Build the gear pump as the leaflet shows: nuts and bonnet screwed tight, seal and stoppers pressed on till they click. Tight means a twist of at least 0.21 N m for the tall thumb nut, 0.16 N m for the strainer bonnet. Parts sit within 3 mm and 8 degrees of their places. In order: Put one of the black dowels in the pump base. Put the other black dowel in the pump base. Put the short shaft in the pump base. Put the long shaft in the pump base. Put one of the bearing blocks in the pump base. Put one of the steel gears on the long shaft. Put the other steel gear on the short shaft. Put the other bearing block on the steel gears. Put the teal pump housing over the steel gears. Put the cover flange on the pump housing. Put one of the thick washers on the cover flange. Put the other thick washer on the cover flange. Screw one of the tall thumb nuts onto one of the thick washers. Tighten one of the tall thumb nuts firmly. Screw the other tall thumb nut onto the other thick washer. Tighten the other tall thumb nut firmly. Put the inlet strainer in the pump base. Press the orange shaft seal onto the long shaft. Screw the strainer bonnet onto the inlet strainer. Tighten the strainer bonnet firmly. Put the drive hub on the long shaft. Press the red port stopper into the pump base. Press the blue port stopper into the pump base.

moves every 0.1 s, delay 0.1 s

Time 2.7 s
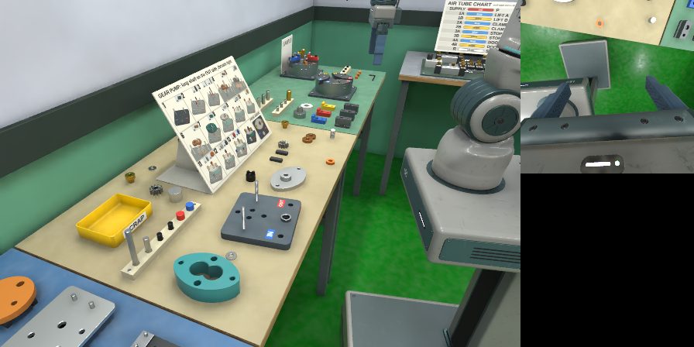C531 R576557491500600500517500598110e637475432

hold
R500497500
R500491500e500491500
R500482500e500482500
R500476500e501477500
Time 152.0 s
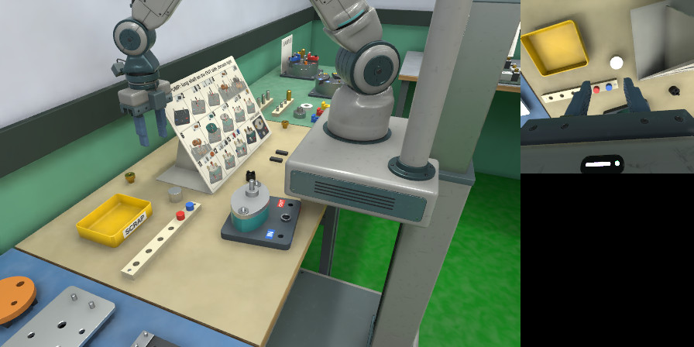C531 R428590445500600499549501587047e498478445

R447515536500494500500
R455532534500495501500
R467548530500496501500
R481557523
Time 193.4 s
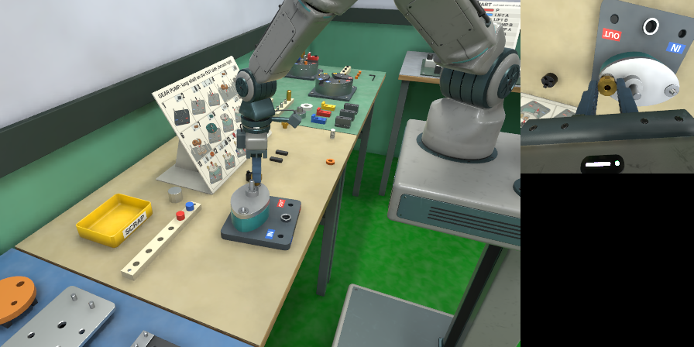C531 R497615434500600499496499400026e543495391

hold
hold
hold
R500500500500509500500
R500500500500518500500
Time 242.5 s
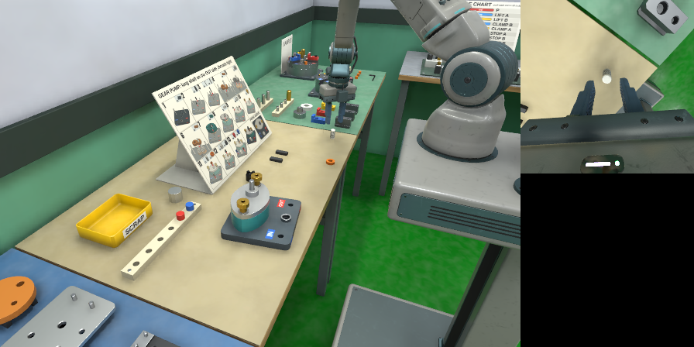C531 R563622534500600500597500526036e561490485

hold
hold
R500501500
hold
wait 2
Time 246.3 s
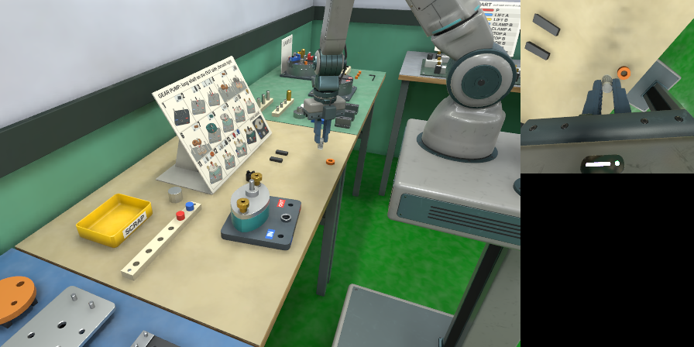C531 R541618481500600501597500526014e553477451

R476499440
R475499440
R475498440
R475498440
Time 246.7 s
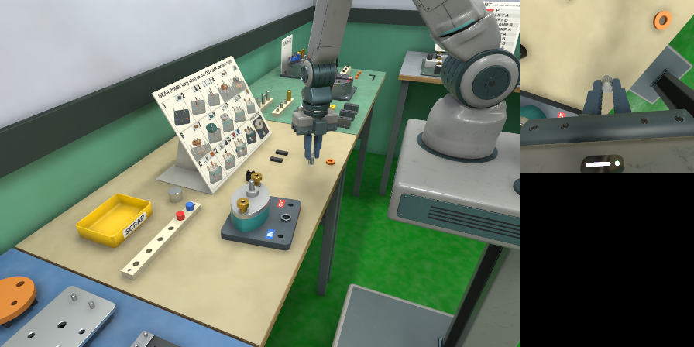C531 R532618458500600500597500526014e550476431

R476499440
R476499440e502506446
R476499441e505508447
R478501445
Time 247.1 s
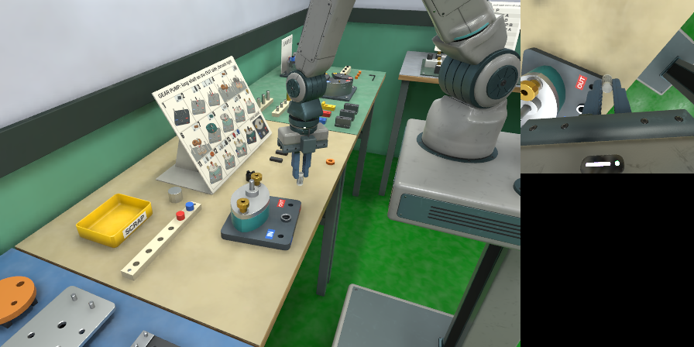C531 R521617430500600500597500526014e551478408

R481504453
R487508468
R492510482
R497507493
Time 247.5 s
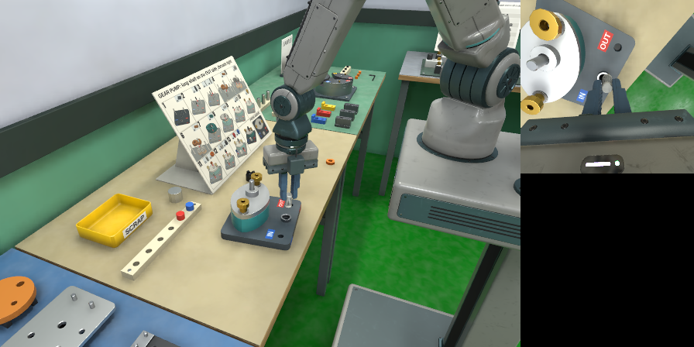C531 R515620416500600500597500526014e551483397

hold
hold
hold
R500501500
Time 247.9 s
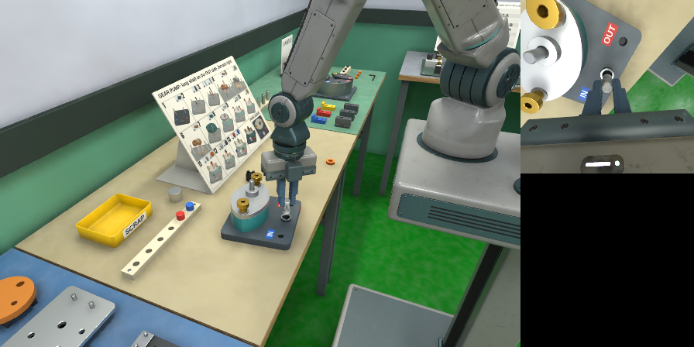C531 R515621415500600500597500526014e550483397

R500502500
R500504500
R500505501
R500505501
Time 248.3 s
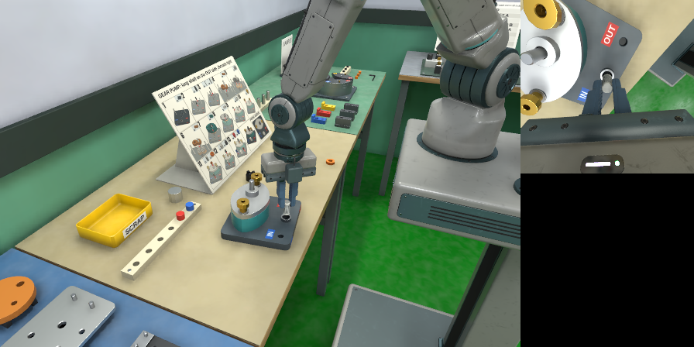C531 R515622415500600500597500526014e549484397

R500505500
R500505500
R500505500
R500505500
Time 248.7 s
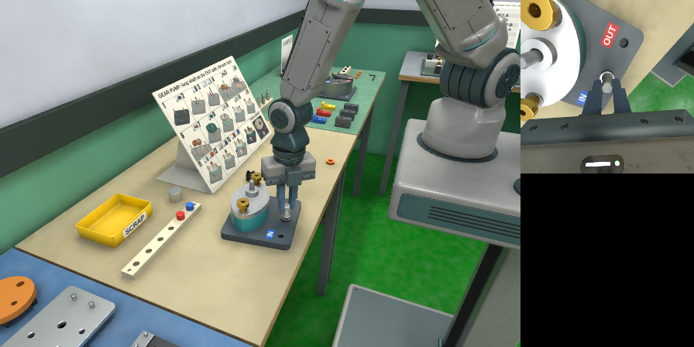C531 R515625415500600500597500526014e547485398

R500505500
R500505500
R500505500
R500505500
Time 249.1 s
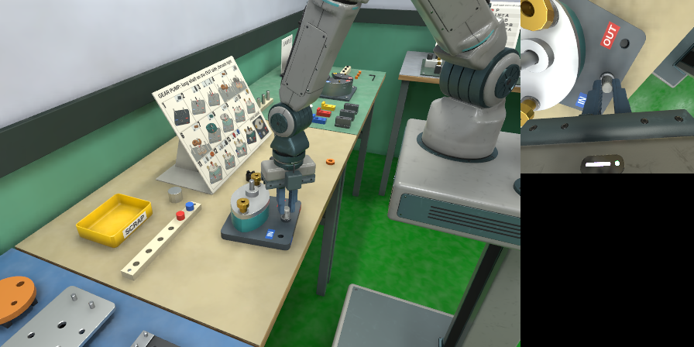C531 R515627415500600500597500526014e545487399

R500505500
R500505500
R500505501
R500504501
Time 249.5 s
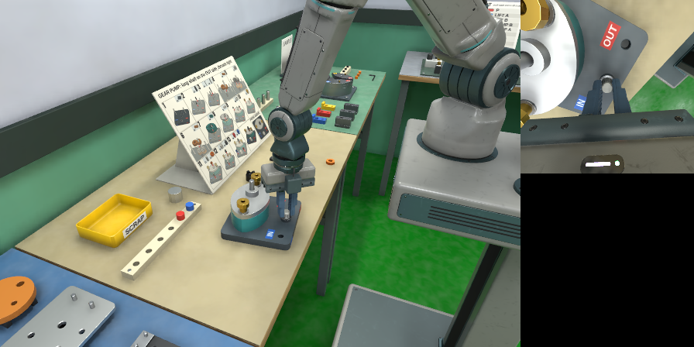C531 R514629415500600500597500526014e544488399

R500502500
hold
hold
R500502500500500500514
R500502500500500500508
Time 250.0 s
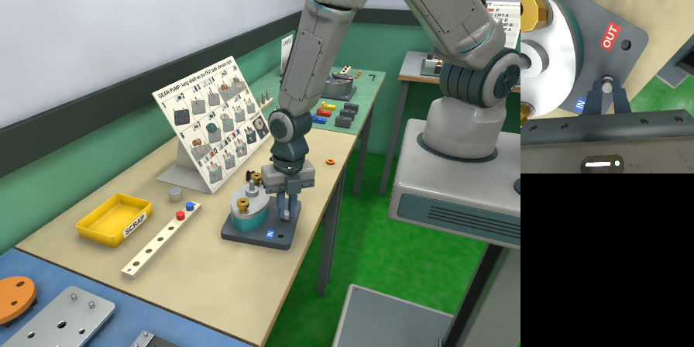C531 R515629415500600500597500526023e543489400

hold
hold
R500494500
R500485500
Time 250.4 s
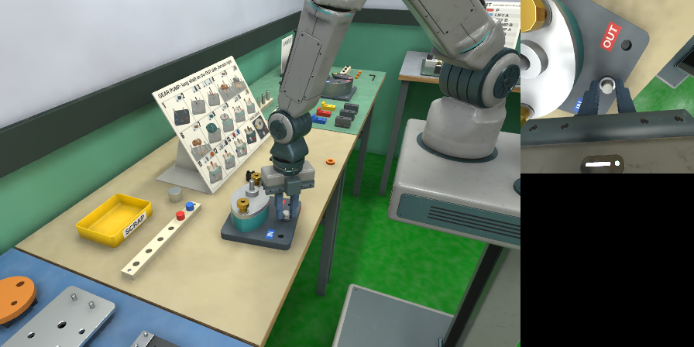C531 R514629415500600500597500526022e544488399

R501475502
R503468506
R510472519500500500524
R520484538
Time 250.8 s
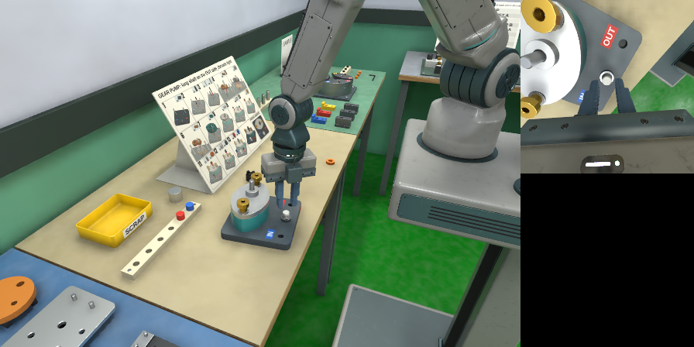C531 R516617418500600500597500526034e552480400

R527496553e498488541
R531503559e493492549
R532506559
R531507559
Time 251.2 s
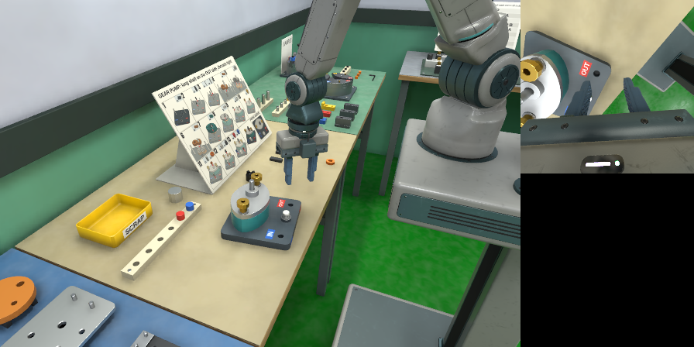C531 R528617441500600500597500526046e550476420

R531506560
R532506560
R532506559
R532507559
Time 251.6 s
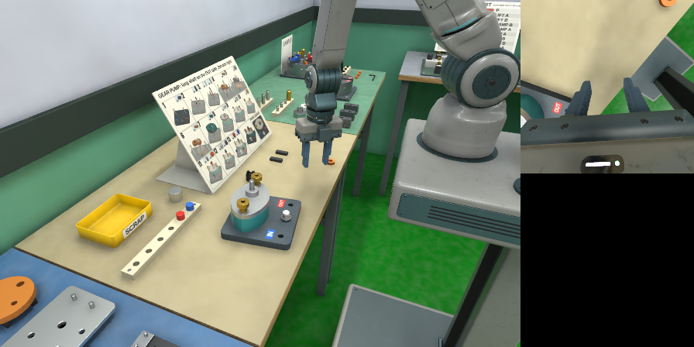C531 R540620463500600500597500526046e553476448

R530508557
R527509552
R520512539
R512515522
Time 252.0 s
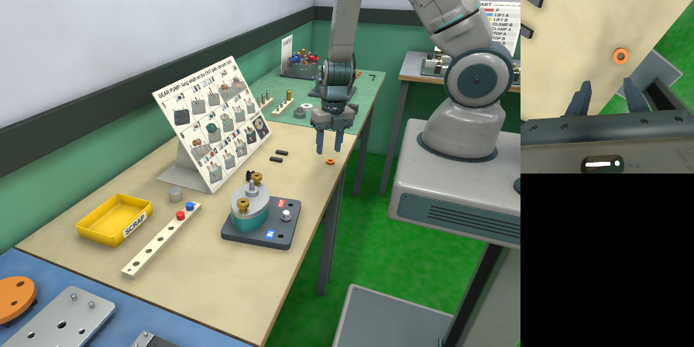C531 R553624487499600500597501526046e559480469

R505513509
hold
hold
hold
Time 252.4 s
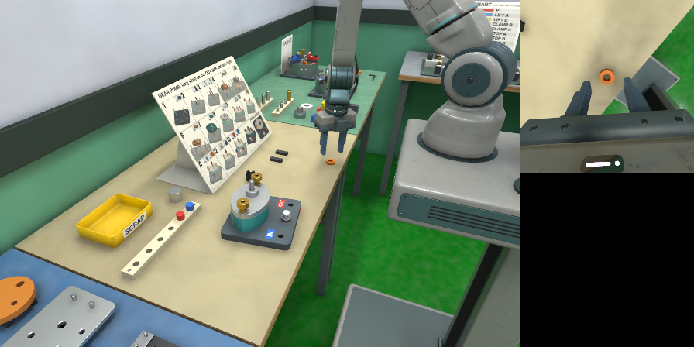C531 R554627490500600500597500526046e560482474

R500505500
R500510500
R500514500
R500516500
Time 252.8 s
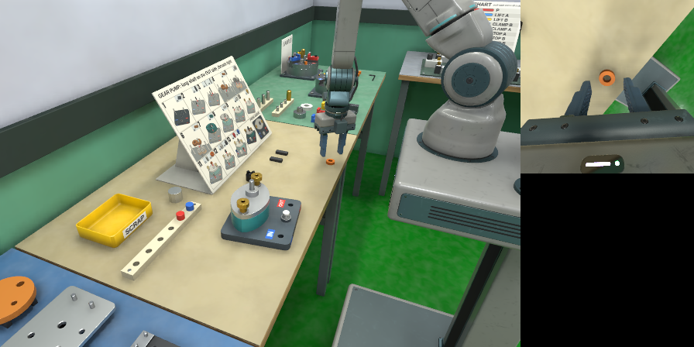C531 R554631490500600500597500526046e560485478

R500513500
R500509500
R500505500
R500503500
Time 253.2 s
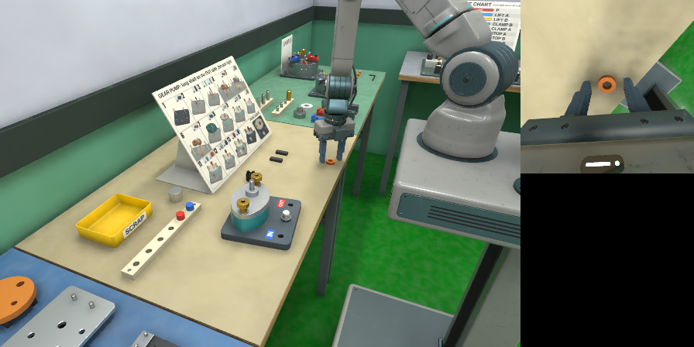C531 R554635490500600500597500526046e561489484

R499502500
hold
hold
R501500500500501500486
